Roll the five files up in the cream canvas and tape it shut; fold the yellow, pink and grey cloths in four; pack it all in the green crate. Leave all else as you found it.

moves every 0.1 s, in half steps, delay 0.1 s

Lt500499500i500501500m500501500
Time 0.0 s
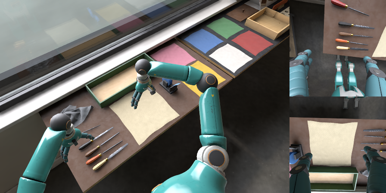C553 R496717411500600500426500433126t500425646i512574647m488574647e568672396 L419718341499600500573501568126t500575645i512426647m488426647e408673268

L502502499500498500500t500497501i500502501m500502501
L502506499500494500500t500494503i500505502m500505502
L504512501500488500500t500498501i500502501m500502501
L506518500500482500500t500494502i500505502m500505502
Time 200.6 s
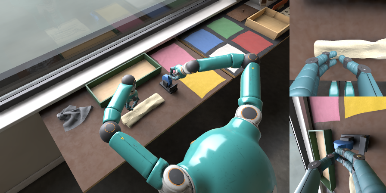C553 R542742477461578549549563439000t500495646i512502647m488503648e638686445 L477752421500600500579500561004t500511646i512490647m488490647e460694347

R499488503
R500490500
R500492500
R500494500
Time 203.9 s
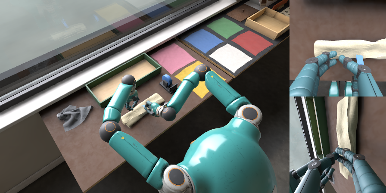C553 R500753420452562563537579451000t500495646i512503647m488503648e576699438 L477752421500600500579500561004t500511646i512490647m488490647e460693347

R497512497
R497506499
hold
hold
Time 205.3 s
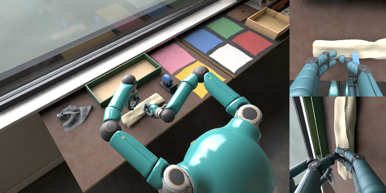C553 R499756420452562563537579451000t500495646i512503647m488503648e575701437 L478752422500600500579500561004t500511646i512490647m488490647e461693348

R497512505 L516504510
R497512505 L516506512
R497512505 L518506511
R499510503e497500499 L518508511
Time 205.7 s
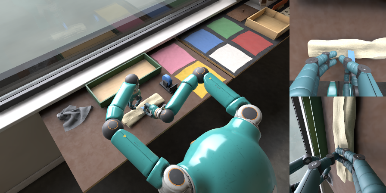C553 R498759421452562563537579451000t500495646i512503647m488503648e575702437 L482753424500600500579500561004t500511646i512490647m488490647e462693350

R500510500 L516508510
R500508500 L516508510
R502508499 L516508510
R501508497 L516510510
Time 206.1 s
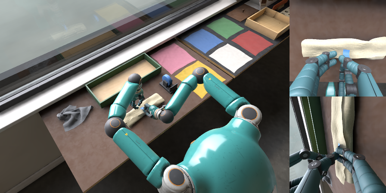C553 R498761421452562563537579451000t500495646i512503647m488503648e574703437 L485755426500600500579500561004t500511646i512490647m488490647e465694353

R501506497 L515510508
R502506499 L515512508
R503508497 L513512506
R503508497 L511512507
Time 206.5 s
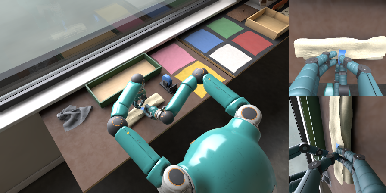C553 R498762421452562563537579451000t500495646i512503647m488503648e574704437 L489757428500600500579500561004t500511646i512490647m488490647e467696355

R501508497 L510512505
R503510497 L510514505
R503510497 L508514504
R503510495 L505514503
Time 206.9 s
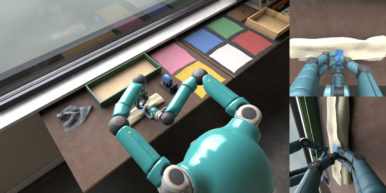C553 R499764420452562563537579451000t500495646i512503647m488503648e574706437 L491760429500600500579500561004t500511646i512490647m488490647e468697357

R503508495 L505512503
R501506497 L503508501
hold
hold
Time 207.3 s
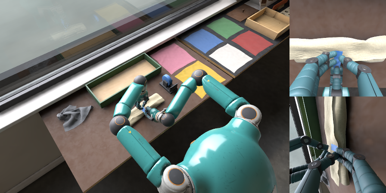C553 R499766420452562563537579451000t500495646i512503647m488503648e574707437 L492762429500600500579500561004t500511646i512490647m488490647e469699358

hold
L502502499t500495500i500506500m500506500
L503504497
L503506495t500499499i500502499m500502499
L503508495t500495498i500504498m500504498
L503508497t500492496i500506497m500506497
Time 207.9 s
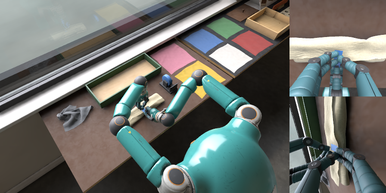C553 R499766420452562563537579451000t500495646i512503647m488503648e574707437 L492763429500600500579500561000t500507645i512495647m488495647e469699357

L501508497t500489496i500508497m500508497
L501510497t500493497i500505498m500505498
L500510500t500499500i500501500m500501500
L500508500
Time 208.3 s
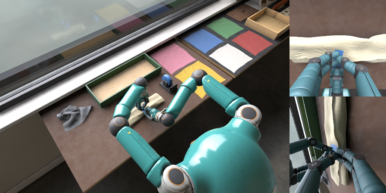C553 R499766420452562563537579451000t500495646i512503647m488503648e574707437 L492765428500600500579500561000t500504644i512496646m488497646e468700357

L500506500
hold
Lt500497499i500503499m500503499
Lt500493496i500506497m500506497
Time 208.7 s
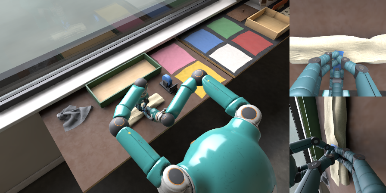C553 R499766420452562563537579451000t500495646i512503647m488503648e574707437 L492766428500600500579500561000t500504644i512497646m488497646e468701357

Lt500491496i500507497m500508497
Lt500491496i500507497m500507497
L500502500
L500504500
L500506500
L500506500m500507497
L500506500
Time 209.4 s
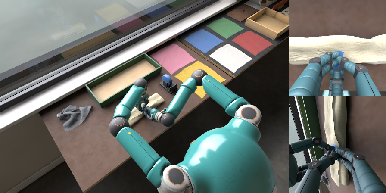C553 R499766420452562563537579451000t500495646i512503647m488503648e574707437 L492767428500600500579500561000t500503644i512497646m488497646e468701357

L500506500
L500508500
R500500500 L500500500
hold
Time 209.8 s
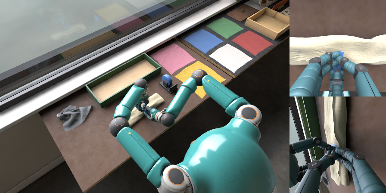C553 R499766420452562563537579451000t500495646i512503647m488503648e574707437 L492767428500600500579500561000t500503644i512497646m488498646e468701357

hold
Lt500492496
hold
hold
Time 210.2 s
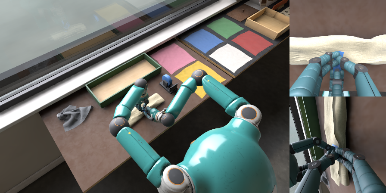C553 R499766420452562563537579451000t500495646i512503647m488503648e574707437 L492767428500600500579500561000t500503644i512497646m488498646e468701357

hold
L500502500
hold
L500504500
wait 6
R500502500m500489495
R500504500t500509496i500494497m500493496
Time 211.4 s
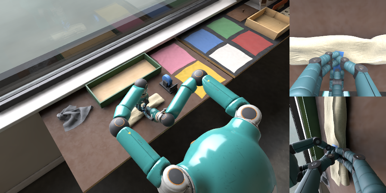C553 R499766420452562563537579451000t500495646i512503647m488503648e574707437 L492767428500600500579500561000t500503644i512497646m488498646e468701357

R502504499t500498498i500504499m500504498
R501504497t500498499i500503499m500503498
R501504497t500489500i500512500m500511499
R501504497t500493501i500508501m500506500
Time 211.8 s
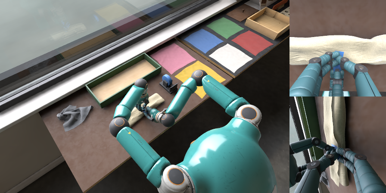C553 R500767419452562563537579451000t500494645i512504646m488506647e574708437 L492767428500600500579500561000t500503644i512497646m488498646e468701357

R503502497t500489500i500514500m500513500
R504502494t500494500i500512500m500511500
R504502494i500507500
R506500494i500500501m500504500
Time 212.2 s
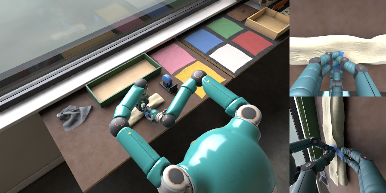C553 R500767419452562563537579451018t500483645i512518646m488518646e573708436 L492767428500600500579500561000t500503644i512497646m488498646e468701357

R508500491i500497500m500498500
R509500489i500497500m500496500
R510500486
R511500488
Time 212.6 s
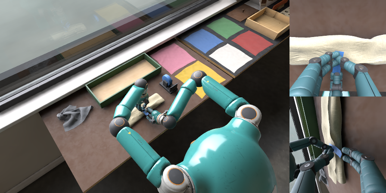C553 R502767417452562562537579451020t500482645i512518647m488519646e573709436 L492767428500600500579500561000t500503644i512497646m488498646e468701357

R508500491
hold
hold
hold
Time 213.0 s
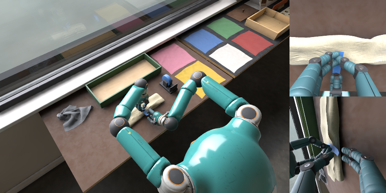C553 R503767415452562563537579451018t500482645i512517647m488517646e573709436 L492767428500600500579500561000t500503644i512497646m488498646e468701357

R496494501497500499500t500502500i500498500m500499500
R494490502497500497500t500505498i500496498m500497499
R492488502494500496500t500504500i500495500m500496500
R493492504494500496500t500504500i500495500m500496500
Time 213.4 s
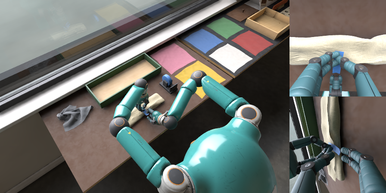C553 R502766415453564561539577450013t500485645i512515646m488516646e573708436 L492767428500600500579500561000t500503644i512497646m488498646e468701357

R492496507497500497500t500503501m500497501
R488498510497500497500t500504500i500495500m500496500
R487500512495500497500t500504500i500495500m500495500
R489502512495500497500t500505500i500495500m500495500
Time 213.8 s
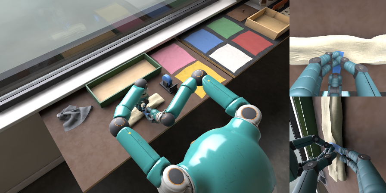C553 R500765416455567559541574447005t500489645i512510647m488512646e573707436 L492767428500600500579500561000t500503644i512497646m488498646e468701357

R492506507497500497500t500504500i500495500m500495500
R495508504t500504500m500495500
R498512501497500499500t500502499i500498499m500498499e500498500
R499514503497500497500t500505498i500496498m500496498
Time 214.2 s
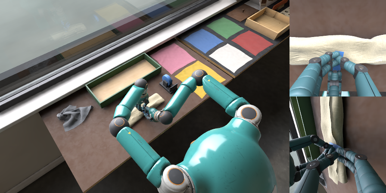C553 R499766418456569558542572445000t500494645i512505647m488506647e574707437 L492767428500600500579500561000t500503644i512497646m488498646e468701357

R499514503t500509496i500493497m500493497 L500504500
R500514500497500499500t500510496i500492497m500493497
R500512500
R500512500t500508496
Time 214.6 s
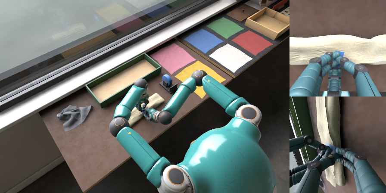C553 R499769418457571556543571444000t500496644i512503646m488504645e574708437 L492768428500600500579500561000t500503644i512498645m488498646e468701357

R500512500i500493497
R500510500
R498508501
R498508501
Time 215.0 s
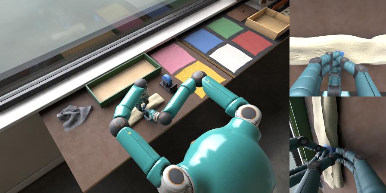C553 R499772418457571556543571444000t500497644i512503646m488504645e574709436 L492768428500600500579500561000t500503644i512498645m488498646e468701357

R501506502
hold
hold
R500500500
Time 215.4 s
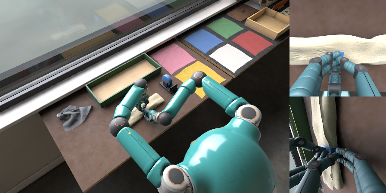C553 R499773418457571556543571444000t500497644i512503646m488504645e574710436 L492768428500600500579500561000t500503644i512498645m488498646e468701357

hold
R498502501
R497502503499500498500
R497504503
R497502503
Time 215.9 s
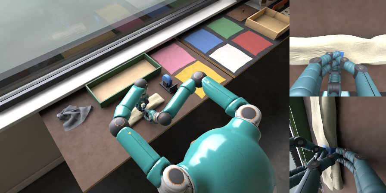C553 R499773418458571556543570444000t500497644i512503646m488504645e574710436 L492768428500600500579500561000t500503644i512499645m488498646e468701357

R499502503498500501500
R497502505497500499500
R497502505
R497500503
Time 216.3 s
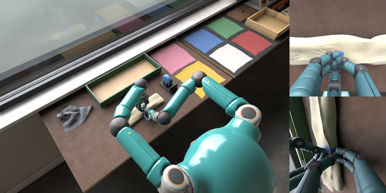C553 R498774419458572555544569443000t500497644i512503646m488504645e574710436 L492768428500600500579500561000t500502644i512499645m488498646e468701357

R497500503
R497502503
R497502505
R497502505 Li500505498
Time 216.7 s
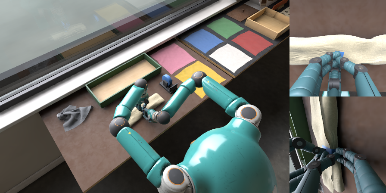C553 R498774420458572555544569443000t500497644i512503646m488504645e574710436 L492768428500600500579500561000t500502644i512499645m488498646e468701357

R496500506
R496500506
R496500506 L500504500
R496500506
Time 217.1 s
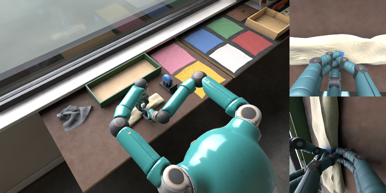C553 R497774420458572555544569443000t500497644i512503646m488504645e574710437 L492768428500600500579500561000t500502644i512499645m488498646e468701357

hold
hold
hold
hold
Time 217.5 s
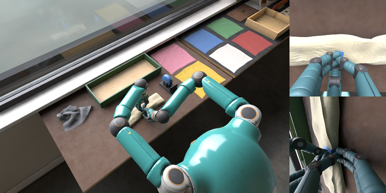C553 R497774421458572555544569443000t500497644i512503646m488504645e574710437 L492768428500600500579500561000t500502644i512499645m488498646e468701357

L502502499
hold
hold
R503500497 L500504500
R506500492
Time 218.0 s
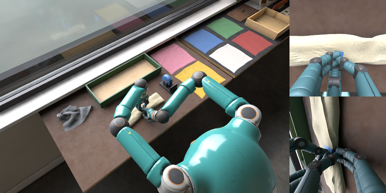C553 R497774421458572555544569443000t500497644i512503646m488504645e574710437 L492768428500600500579500561000t500502644i512499645m488498646e468702357

R509500489
R512498486
R513496483 L500502500
R515494481
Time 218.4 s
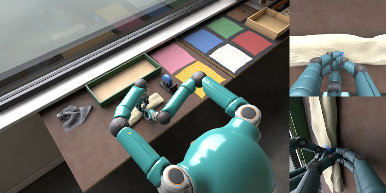C553 R498773419458572555544569443000t500497644i512503646m488504645e574711437 L492769428500600500579500561000t500502644i512499645m488498646e468702357

R518490477e496488499
R518486477e496488499 L500502500
R510490486 L500504500
Rt500502499i500497499m500498500
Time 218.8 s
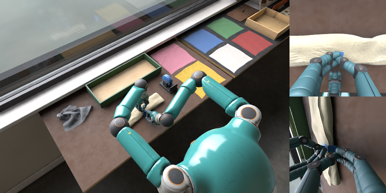C553 R502771414458572555544569443000t500497644i512503646m488504645e573709436 L492769428500600500579500561000t500502644i512499645m488498646e468702357

R500500500t500500501i500499499m500499500
Rt500501500m500499500
Ri500498499
L499502503
L496502506
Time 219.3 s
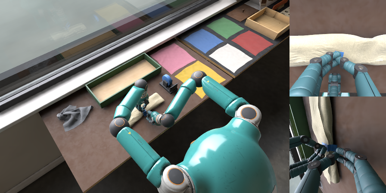C553 R502771413458572555544569443000t500496645i512504646m488505646e573709436 L492769428500600500579500561000t500502644i512499645m488498646e468702357

L496504506
L496502506
L494502506
L494502506
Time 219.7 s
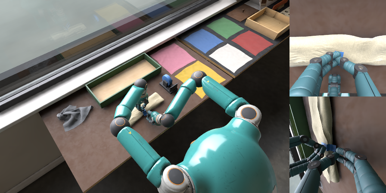C553 R502771413458572555544569443000t500496645i512504646m488505646e573709436 L492769429500600500579500561000t500502644i512499645m488498645e469702358

L496504506
L496502506
L494502506
L496502506
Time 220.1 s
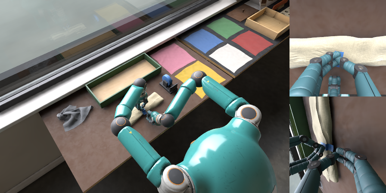C553 R502771413458572555544569443000t500496645i512504646m488505646e573709436 L491769430500600500579500561000t500501643i512499645m488499645e470702358

L496502506
L496500506
hold
hold
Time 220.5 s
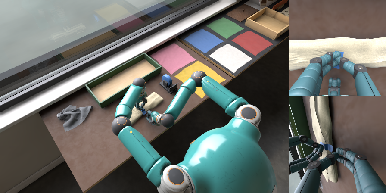C553 R502771413458572555544569443000t500496645i512504646m488505646e573709436 L490769432500600500579500561000t500501643i512499645m488499645e471703359

hold
L500502500
hold
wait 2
L498502501
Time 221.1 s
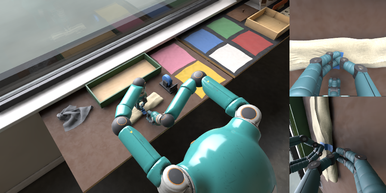C553 R502771413458572555544569443000t500496645i512504646m488505646e573709436 L490769432500600500579500561000t500501643i512499645m488499645e471703359

hold
L500504500i500505498
hold
L500502500
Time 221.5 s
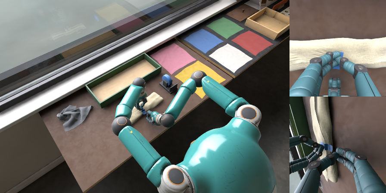C553 R502771413458572555544569443000t500496645i512504646m488505646e573709436 L490769432500600500579500561000t500501643i512499645m488499645e471703359

hold
hold
hold
hold
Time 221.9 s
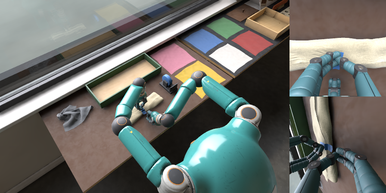C553 R502771413458572555544569443000t500496645i512504646m488505646e573709436 L490769432500600500579500561000t500501643i512499645m488499645e471703359

hold
hold
hold
hold
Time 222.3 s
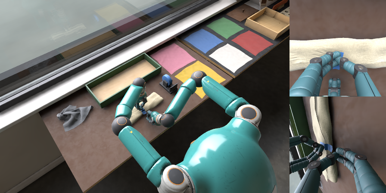C553 R502771413458572555544569443000t500496645i512504646m488505646e573709436 L490769432500600500579500561000t500501643i512499645m488499645e471703359

hold
hold
hold
hold
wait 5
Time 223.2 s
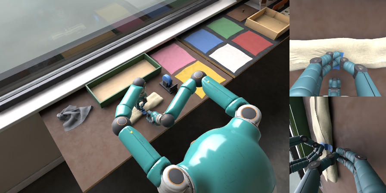C553 R502771413458572555544569443000t500496645i512504646m488505646e573709436 L490769432500600500579500561000t500501643i512499645m488499645e471703359

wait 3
R491496511497500499500 L499502503
R480492523495500497500 L496502506
R479492526495500497500 L496502508
R480494523497500497500 L496502506
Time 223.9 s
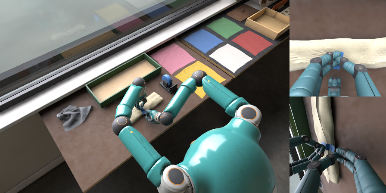C553 R500770416459573554544568441000t500496645i512504646m488505646e574708437 L489769432500600500579500561000t500501643i512499645m488499645e471703359

R483496520497500497500 L497502505
R485500518497500497500 L497502503
R487504517 L497502503
R490506514497500499500
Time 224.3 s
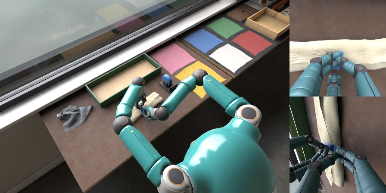C553 R497769420461576552546565440000t500496645i512504646m488505646e575707437 L489769433500600500579500561000t500501643i512499645m488499645e472703360

R492506509
R496508506
R499510503
R500512500
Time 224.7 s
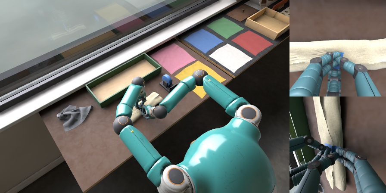C553 R495770423461577551546564439000t500496645i512504646m488505646e575708437 L488769433500600500579500561000t500501643i512499645m488499645e472703360

R500512500t500505497i500495498m500496498
R500510500t500509496i500492497m500493497
R501508497t500509496e497498499
R501508497t500508496
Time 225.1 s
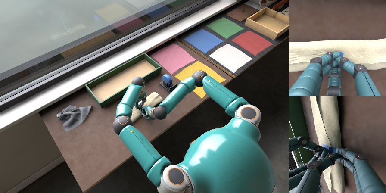C553 R495773423461577551546564439000t500497644i512503646m488504646e575710437 L488769433500600500579500561000t500501643i512499645m488499645e472703360

Rt500508496i500492497m500493497
R500502500
hold
hold
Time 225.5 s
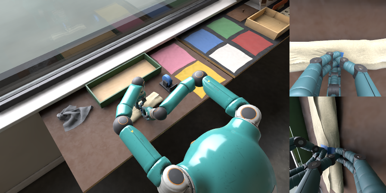C553 R495774422461577551546564439000t500497644i512503646m488503646e574709437 L488769433500600500579500561000t500501643i512499645m488499645e472703360

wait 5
R499502503
R497502503497500499500
R497502503
R497500505
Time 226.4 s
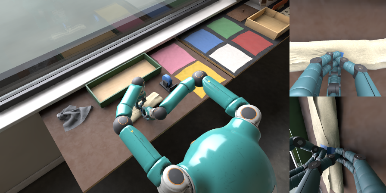C553 R495774423462577550547563438000t500497644i512503646m488503646e574709437 L488769433500600500579500561000t500501643i512499645m488499645e472703360

R497502505499500498500t500508496
R496502506
R495502504
R495500504497500499500
